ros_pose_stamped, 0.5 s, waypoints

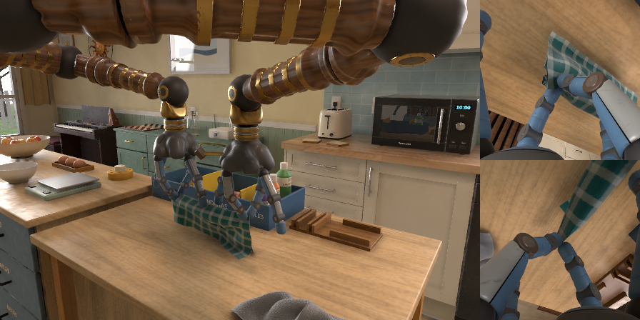R 560 -206 126, 0 0 -100, 97 -23 0, 0, tips 0 -9 180, 116 0 177, 0 10 180, -116 0 177. L 568 45 124, 0 0 -100, 99 -15 0, 0, tips 0 8 178, 116 0 177, -1 -11 178, -115 0 177. Base. Camera -70 -678 437, 77 60 -23, 61 -79 0
right_pose: {position: {x: 0.5604, y: -0.2060, z: 0.1258}, orientation: {x: 0.783, y: 0.621, z: 0.000, w: 0.001}}
right_gripper: {position: 0.0000}
right_thumb: {thumb_x: 0.0000, thumb_y: -0.0092, thumb_z: 0.1796}
right_index: {index_x: 0.1157, index_y: -0.0001, index_z: 0.1768}
right_middle: {middle_x: -0.0003, middle_y: 0.0097, middle_z: 0.1795}
right_ring: {ring_x: -0.1158, ring_y: -0.0002, ring_z: 0.1770}
left_pose: {position: {x: 0.5683, y: 0.0445, z: 0.1243}, orientation: {x: 0.758, y: 0.653, z: -0.001, w: 0.001}}
left_gripper: {position: 0.0000}
left_thumb: {thumb_x: 0.0000, thumb_y: 0.0082, thumb_z: 0.1784}
left_index: {index_x: 0.1158, index_y: 0.0002, index_z: 0.1767}
left_middle: {middle_x: -0.0009, middle_y: -0.0106, middle_z: 0.1782}
left_ring: {ring_x: -0.1153, ring_y: -0.0002, ring_z: 0.1769}
base: {forward: 0.0000, left: 0.0000, turn_left: 0.000}

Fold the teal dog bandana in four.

right_pose: {position: {x: 0.5353, y: -0.2059, z: 0.1022}, orientation: {x: 0.779, y: 0.627, z: 0.000, w: 0.001}}
right_thumb: {thumb_x: 0.0000, thumb_y: 0.0203, thumb_z: 0.1589}
right_index: {index_x: 0.1158, index_y: -0.0001, index_z: 0.1767}
right_middle: {middle_x: -0.0003, middle_y: -0.0306, middle_z: 0.1477}
right_ring: {ring_x: -0.1157, ring_y: -0.0002, ring_z: 0.1771}
left_pose: {position: {x: 0.5431, y: 0.0448, z: 0.1000}, orientation: {x: 0.753, y: 0.658, z: -0.003, w: 0.003}}
left_thumb: {thumb_x: 0.0000, thumb_y: -0.0184, thumb_z: 0.1595}
left_index: {index_x: 0.1158, index_y: 0.0002, index_z: 0.1769}
left_middle: {middle_x: 0.0003, middle_y: 0.0255, middle_z: 0.1493}
left_ring: {ring_x: -0.1156, ring_y: -0.0002, ring_z: 0.1773}
base: {forward: 0.0000, left: 0.0001, turn_left: 0.000}
